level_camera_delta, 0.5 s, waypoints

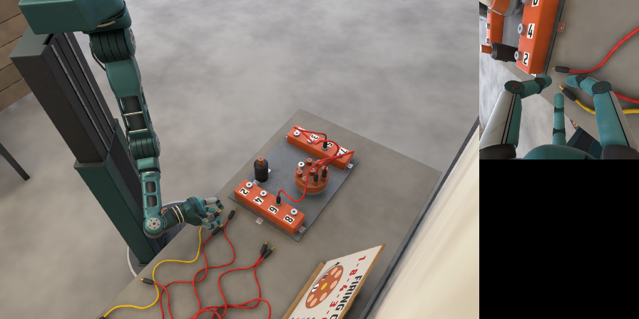R -168 1111 685, 58 72 38, -60 69 -39, 30, tips 0 -23 153, 20 12 153, -20 12 152. Base. Camera 1180, -6 77 64, 100 8 0

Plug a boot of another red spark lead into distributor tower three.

R543540515500500500495t500503500i498499500m501499500 B500500500
